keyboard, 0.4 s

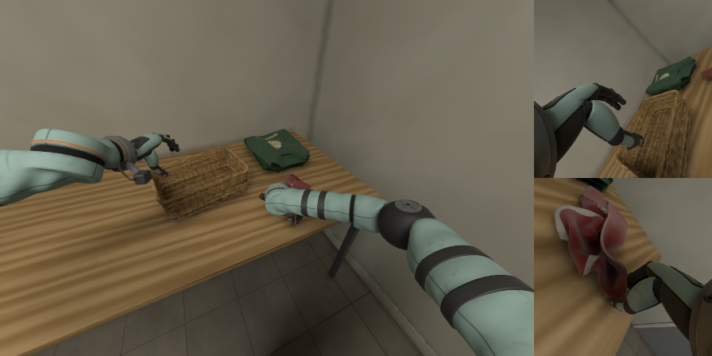R 104 541 431, 0 100 0, 81 0 59, 7, tips 13 28 105, 18 48 106, 3 47 105. L -249 251 389, 7 88 47, -13 47 -87, 60, tips 12 -3 104, 18 -76 105, 3 -75 105. Base. Head 0 30. Camera 563, 0 62 78, 100 0 0

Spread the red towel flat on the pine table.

R> a2 s1 x7 thumb -1 6 0 index 0 -7 -1 middle 0 -7 0
